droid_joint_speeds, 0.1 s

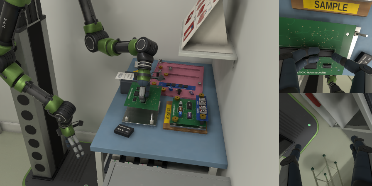R joints 1 -37 91 20 -71 31, 146 -205 602, 26 -13 -96, 70 -65 28, 126, tips 0 -75 146, 12 74 147, -12 74 147. L joints -34 14 92 32 -82 125, 471 -111 868, 1 0 -100, -2 -100 0, 28, tips 0 23 129, 12 -22 130, -12 -22 130. Torso joints 646. Base. Camera 598 -1119 1503, -12 85 -51, 99 15 2

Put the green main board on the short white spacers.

[-0.01, 0.00, 0.00, 0.00, 0.00, 0.01, 0.00, 0.000, 0.000, 0.000, 0.000, 0.000, 0.000, 0.000, 0.000, 0.000, -0.18, 0.12, -0.16, -0.12, 0.15, 0.09, 0.90, 0.000, 0.000, 0.000, 0.000, 0.000, 0.000, 0.000, 0.000, 0.000, 0.000, 0.000, 0.000, 0.00]
